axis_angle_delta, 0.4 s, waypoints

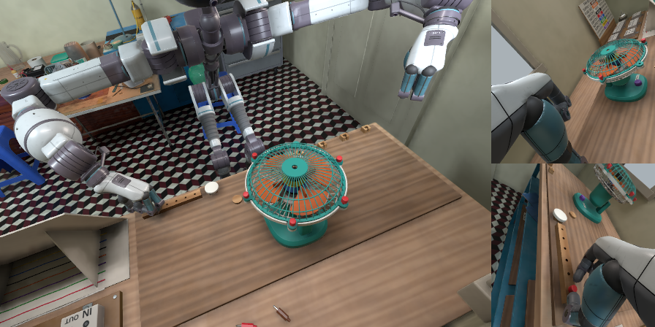R 629 -410 830, 17 -6 -98, 50 86 4, 10, tips 24 37 133, 26 80 136, 9 54 93. L 782 320 1062, 12 -12 -99, -70 70 -17, 44, tips 22 13 152, 30 -52 79, 7 -50 80. Base. Camera 1143 -180 1454, -67 14 -73, 35 93 -13

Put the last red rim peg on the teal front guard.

right position: 0.0 0.0 0.0; rotation: 0.19 -0.82 0.53 0.1; gripper: 0.1; thumb: 0.0 0.5 0.0; index: 0.1 -0.9 0.0; middle: -0.1 0.0 0.0
left position: 0.0 0.0 0.0; gripper: 4.4; thumb: -0.1 0.0 0.0; index: 0.0 0.0 0.1; middle: 0.0 0.0 0.0
base: 0.0 0.0 0.0
